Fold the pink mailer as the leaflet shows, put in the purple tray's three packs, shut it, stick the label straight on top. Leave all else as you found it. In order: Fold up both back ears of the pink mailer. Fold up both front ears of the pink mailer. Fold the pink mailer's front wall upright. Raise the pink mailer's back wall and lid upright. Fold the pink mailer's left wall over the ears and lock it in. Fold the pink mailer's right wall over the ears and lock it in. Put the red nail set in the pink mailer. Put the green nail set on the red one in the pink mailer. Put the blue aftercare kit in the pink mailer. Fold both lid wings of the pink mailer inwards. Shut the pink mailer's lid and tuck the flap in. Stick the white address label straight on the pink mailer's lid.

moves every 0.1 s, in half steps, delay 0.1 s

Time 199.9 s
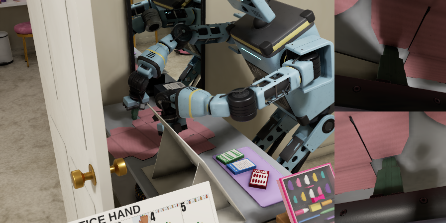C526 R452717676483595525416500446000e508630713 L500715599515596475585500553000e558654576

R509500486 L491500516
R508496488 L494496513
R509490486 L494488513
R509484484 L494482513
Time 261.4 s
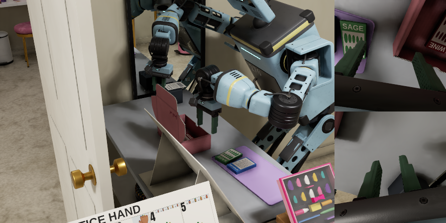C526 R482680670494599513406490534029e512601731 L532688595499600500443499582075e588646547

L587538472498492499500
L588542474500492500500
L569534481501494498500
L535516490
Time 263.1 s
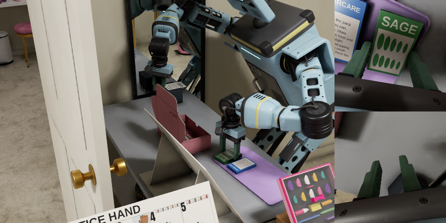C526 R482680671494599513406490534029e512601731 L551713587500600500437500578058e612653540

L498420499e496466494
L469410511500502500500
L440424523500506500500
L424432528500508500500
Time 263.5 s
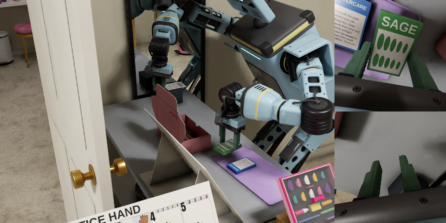C526 R482680670494599513406490534029e512601731 L547698588500600500437500578058e605647540

L425434530500510500500
L433448543500510500500
L442462561500512500500
L449478578500514500500e415490548
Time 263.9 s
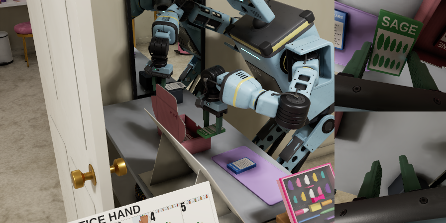C526 R482680670494599513406490534029e512601731 L532686597500600500443500582058e586645548

L452486590499516502500e418490553
L455492593499516502500e423492557
L459492588500516500500
L476494555500510500500
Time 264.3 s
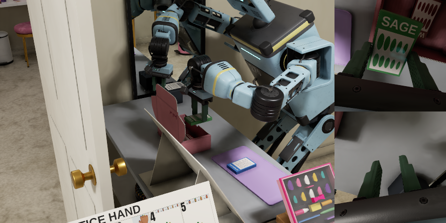C526 R482680670494599513406490534029e512601731 L523683613500600500452500588058e573643557

L492498518
hold
hold
hold
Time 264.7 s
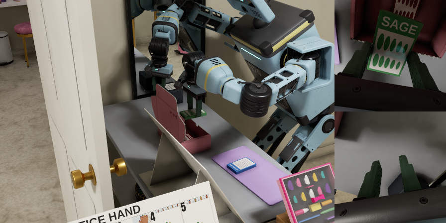C526 R482680670494599513406490534029e512601731 L519682620500600500456500590058e567643562

hold
L478526503
L456552507
L449564509
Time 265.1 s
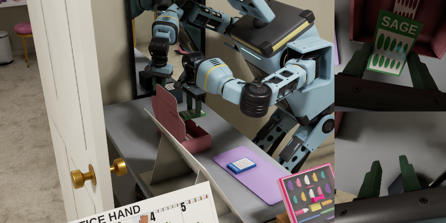C526 R482680670494599513406490534029e512601731 L518684620500600500456500590058e567644563

L454566506
L470572501
L486576498
L496568499
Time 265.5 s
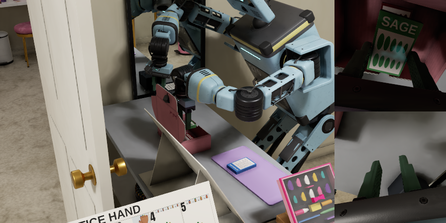C526 R482680671494599513406490534029e512601731 L508699622500600500456500590058e563651568

L498550499e504518501
L500528500
hold
hold
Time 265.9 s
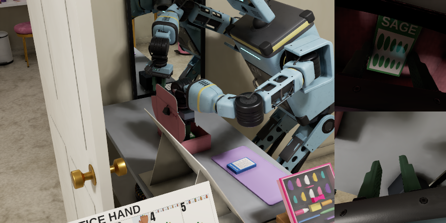C526 R482680670494599513406490534029e512601731 L508710621500600500456500590058e564656569

hold
L500500500500500500512
hold
hold
hold
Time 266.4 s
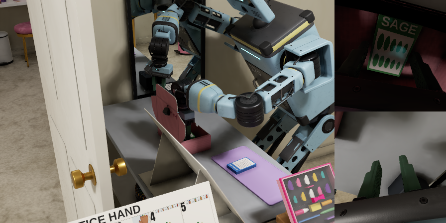C526 R482680670494599513406490534029e512601731 L508710621500600500456500590070e564656569

L503478499
L508438494
L519412481500500500505
L533414462
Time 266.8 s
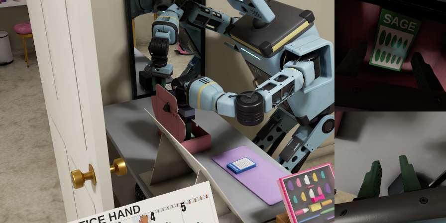C526 R482680670494599513406490534029e512601731 L508704621500600500456500590070e564653567

L547438446
L557466428e562480440
L561486417501498498500e575488436
L561490415e583488439
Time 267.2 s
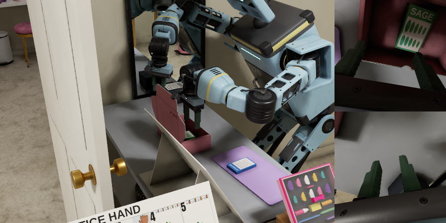C526 R482680671494599513406490534029e512601731 L518690610499600500456500590075e573647557

L563492417500498500500
L561490417500496500500
L568498421
L574510434
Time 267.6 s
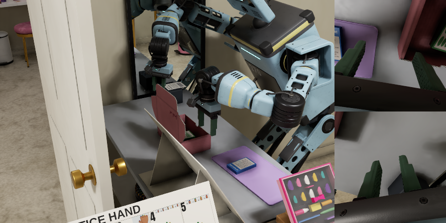C526 R482680670494599513406490534029e512601731 L531688591499600500454499589075e592645545

L583522445499498497500
L587530453
L589534453500498500500
L589534453
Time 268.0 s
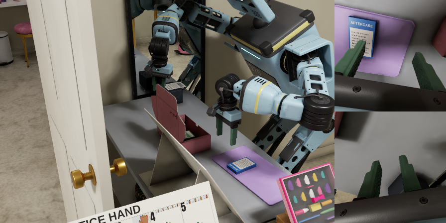C526 R482680670494599513406490534029e512601731 L549692579500600500453500588075e614644538

L568526465
L533512483
hold
hold
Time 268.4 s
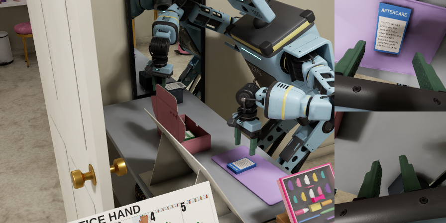C526 R482680670494599513406490534029e512601731 L563698572499600500452499588075e632642537

hold
L495542496500496500497
L492582491500492500500
L494584494
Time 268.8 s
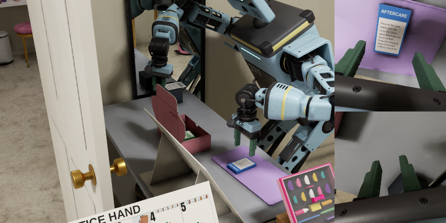C526 R482680671494599513406490534029e512601731 L562701571499600500452500587072e631643537

L497560497
L500530500
hold
L500500500
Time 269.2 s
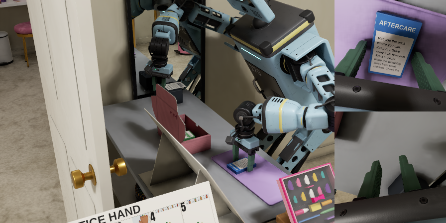C526 R482680670494599513406490534029e512601731 L561714570500600500449500586072e630646538

L498500499500500500476
hold
L500500500
hold
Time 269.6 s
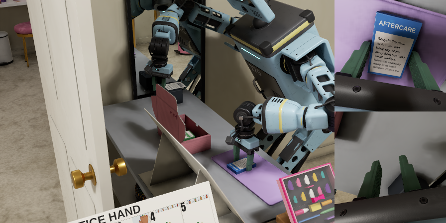C526 R482680670494599513406490534029e512601731 L561714570500600500449500586058e630647538

hold
hold
L500458500e503484499
L495420503e499474497
L474418517
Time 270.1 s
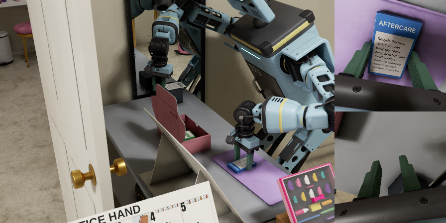C526 R482680670494599513406490534029e512601731 L561708570499600500449499586057e630644537

L448438531
L433448539501502498500
L428448542
L427450544500502500500
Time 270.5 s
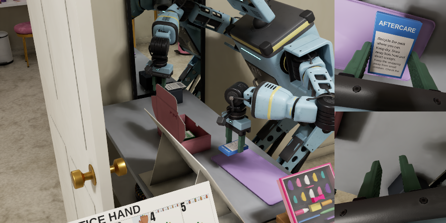C526 R482680670494599513406490534029e512601731 L552696576500600500450500587057e619644538

L429452544499504502500
L438464555e417490523
L444474568500502500500
L451484579500504500500
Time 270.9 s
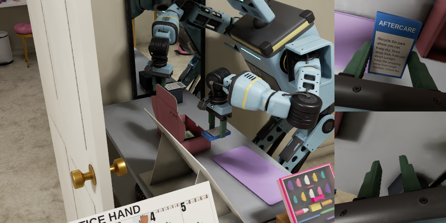C526 R482680670494599513406490534029e512601731 L537686586500600500452500588057e599644542

L458492585500504500500
L459494588500504500500
L459494588500504500500
L458494589499504502500e428494554
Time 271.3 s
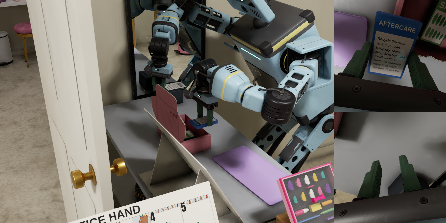C526 R482680670494599513406490534029e512601731 L527684604500600500454500589057e581644551

L463494582e436494555
L477496551502502501500e461496536
hold
hold
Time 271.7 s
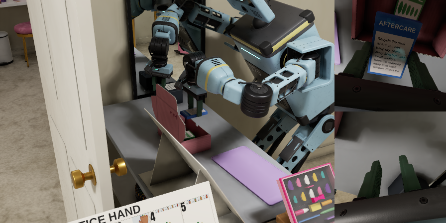C526 R482680671494599513406490534029e511601731 L519683621500600500456500590057e567643562

L501500498
L496504501
L478522503
L463544505
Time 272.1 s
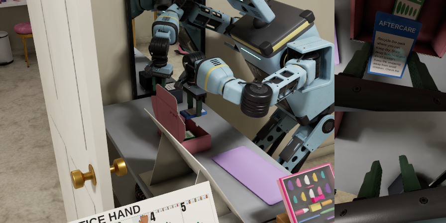C526 R482680670494599513406490534029e512601731 L519683620500600500456500590057e568643562

L454556506
L454558506
L467562504499500502500
L484568499
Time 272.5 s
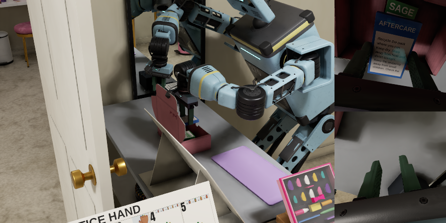C526 R482680670494599513406490534029e512601731 L510694621500600501456500590057e564648567

L495562496
L498548499e504516501
L500526500
L500508500
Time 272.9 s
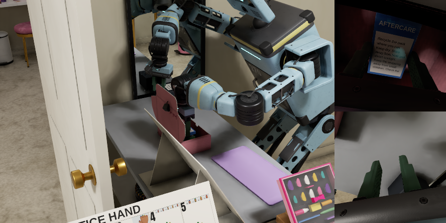C526 R482680670494599513406490534029e512601731 L508707621500600500456500590057e564654568

hold
hold
L500500500500500500513
hold
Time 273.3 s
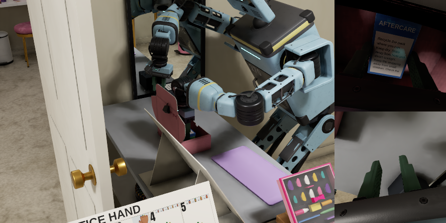C526 R482680670494599513406490534029e512601731 L508708621500600500456500590057e564654568

hold
hold
L500494500
L502474501
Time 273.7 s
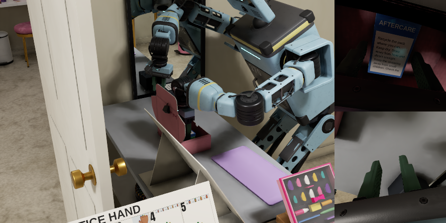C526 R482680670494599513406490534029e512601731 L508707621500600500456500590070e564654568

L504456501
L502466501
hold
hold
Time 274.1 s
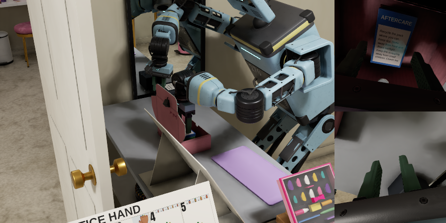C526 R482680670494599513406490534029e512601731 L508701621499600500456499590070e564651568

hold
R500494500e491518510 L500494500e501508504
R500478500e474548527 L500478500e505520512
R499462502e469564532 L497462501e506520519
R497452501e475562524 L497454501499500502500e507512523
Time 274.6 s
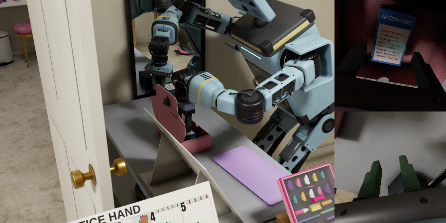C526 R482676670494599513406490533029e507609736 L508697621499600500456499590070e564654570

R499454502e486556510 L500454500e508508526
R499462502e493550502 L503462499e510504528
R499482502e499554496 L504482501499500497500e510512528
R500500500501500498500e501554492 L502498501e505522525
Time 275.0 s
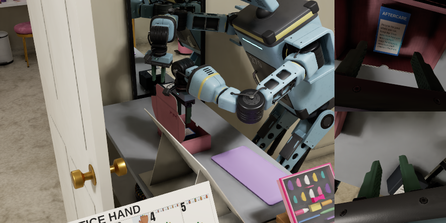C526 R482666670494599513406490533029e506620737 L508688621499600500456499590070e566656576

R500508500e500534494 Le502520513
R500504500 L500502500500500500500
hold
hold
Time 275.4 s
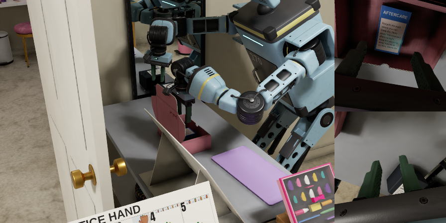C526 R482667670495599513406490533029e506624736 L508689621500600500456500590070e567658577

B498501501
B494507507
B488516516
B482522523
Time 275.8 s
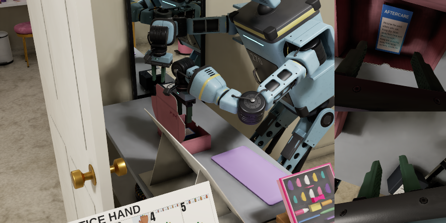C526 R483668669495599513406491533029e506624735 L510689621500600500456500590070e569658576

R506496494 B480524525
B482522522
B488515515
hold
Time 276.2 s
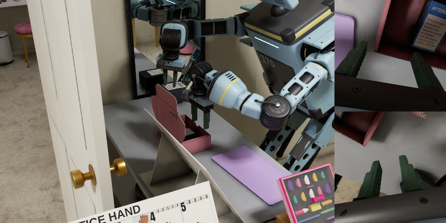C526 R496667652493599513404490526029e514624720 L526689605499600500449500586070e587658566

hold
hold
hold
hold
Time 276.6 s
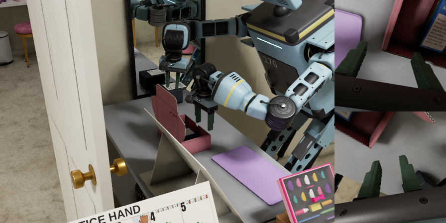C526 R497667651493599513404490525029e515624718 L527689604500600500449500586070e590658565

hold
hold
L498498499500502500494
R498502506494502498500 L499488491501516503500e504476480
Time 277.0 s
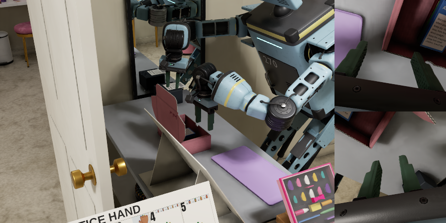C526 R498667650493599513404490525029e515624718 L528689604500600500449500586070e590658565

R498502510489502495500e497498527 L501476483504530506488e510454461
R496504514487502495500e497500533 L500468478506536507500e512442455
R495504511487504495500 L500470478507536505493e513446460
R495506511488504493500 L500470478505536504500e513462471
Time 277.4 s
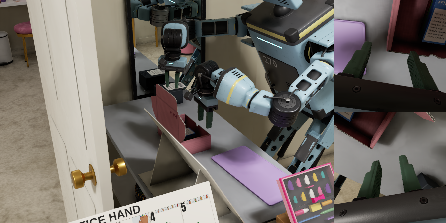C526 R497668652496600507404494527029e515624723 L528684601497600502465497594057e592650558

R495504513488504493500 L500470478505538504494e514476478
R495502511487502495500 L500468478506538507500
R497504512490502493500 L500470478506536507493
R497502512490504493500 L500470478504536506500
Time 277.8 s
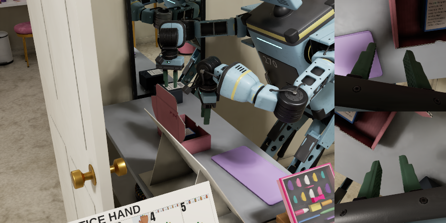C526 R496669654501600497404502529029e514627729 L528678596494600508493492599045e595644553

R495504513487504495500 L500472478505536504494
R495504513487504495500 L500470478505536504500
R495502511487500495503 L500472478504536506500
R487498505490490498500 L493476475506536511500
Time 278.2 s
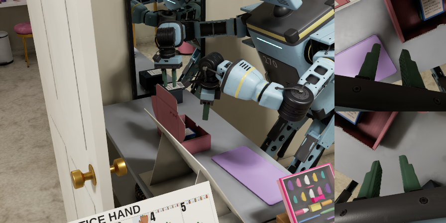C526 R495670657506599487406510532030e515630737 L528671591492599514524489596032e598640549

R477492497491480501500 L484484476507534514500
R471488492493472501500 L479490472509532515500
R469488491494468504500 L478492471508532517500
R469488491493468506500 L477490473507532518500
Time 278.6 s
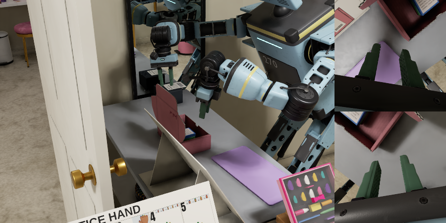C526 R491668657508598482402511518032e515630736 L525668586488597521546487588032e600640548

R469486491491468505503 L477490473507532518503
R469484491491466505500 L477490473509530519500
R469486491493466506500e499484482 L477492473510530517500
R469486491493468506500 L479490474508532517500
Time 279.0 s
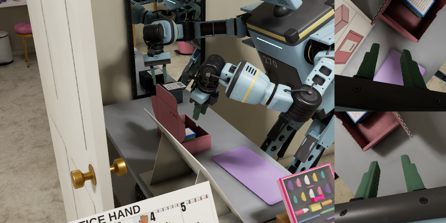C526 R484665655510597479401508493035e514629732 L520665580481593531567490574035e601641546

R469486491493468506500 L479490474507532518500
R469486491493466506500 L477490473509532519500
R472492490493468506500 L478494475509530519500
R480520485494478504500 L478518495505522513500
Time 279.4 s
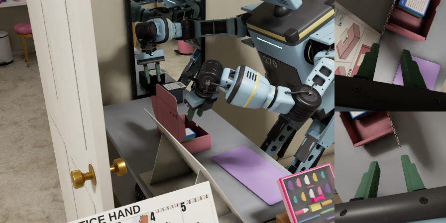C526 R477662653511597477405503468035e514626727 L515663574477588542583495555035e601641547

R492546483497486503500 L479542515503514508500
R498540488 L487536516
R500514496499498502500 L496512505499502502500
hold
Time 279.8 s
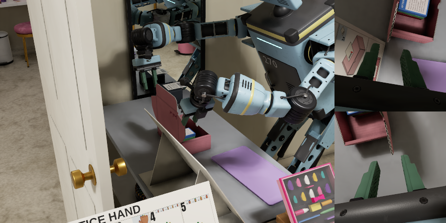C526 R475668650513596475410501456035e515629723 L511669575477585548590500544035e598644550

hold
hold
Re499482506
Re499468508
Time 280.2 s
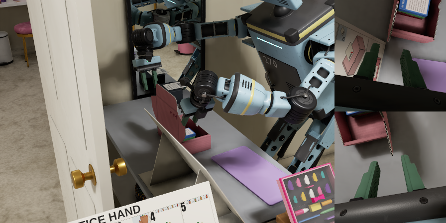C526 R475668650512596475410500456035e515629724 L511669575476585547590500544035e598644549

R498496499e499462506
Re500462504
Re502464505
Re503462503
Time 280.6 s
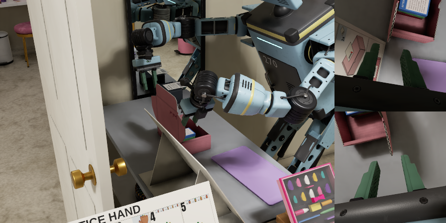C526 R475668650512596475410500456035e514622725 L511669575477585547590500544035e598644550

Re504464502
R501500498e503468497
Re504468495
Re506466496
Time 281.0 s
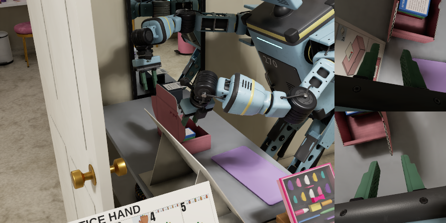C526 R475668650512596475410500456035e515614725 L511669575476585547590500544035e598644549

R500498500e507464494
Re507466494
Re505478498
Re501492498
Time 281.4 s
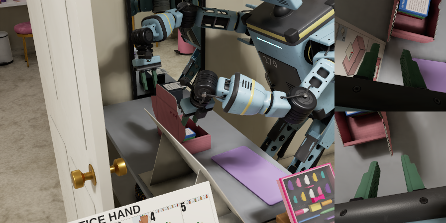C526 R475668650512596475410500456035e516607723 L511669575476585547590500544035e598644549

hold
hold
hold
R501506498500500500497 L497504503500500500497
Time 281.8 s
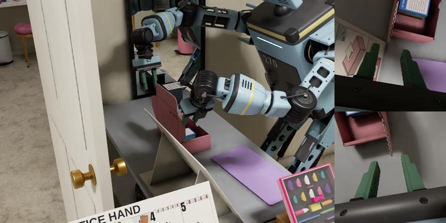C526 R475668650512596475410500456035e516606723 L511669575476585547590500544035e599643550

R504528495 L491524516
R507552490500500500495 L486546527500502500497
R507562488 L482556532
R507558488499500502472 L483550530500500500472
